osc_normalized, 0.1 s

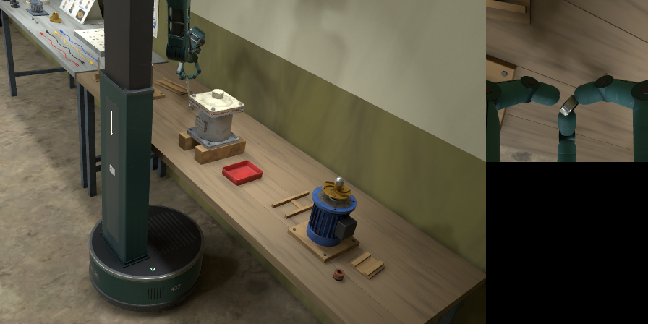R 331 284 127, 0 0 -100, -11 -99 0, 19, tips 0 -17 135, 15 9 136, -16 9 136. Base. Camera -877 -1529 986, 58 64 -51, 78 -61 13

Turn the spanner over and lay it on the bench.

[-0.006, -0.038, 0.020, 0.000, 0.000, 0.000, 0.94, 0.000, 0.000, 0.000, 0.000, 0.000, 0.000, 0.000, 0.000, 0.000, 0.000, 0.000, 0.000]
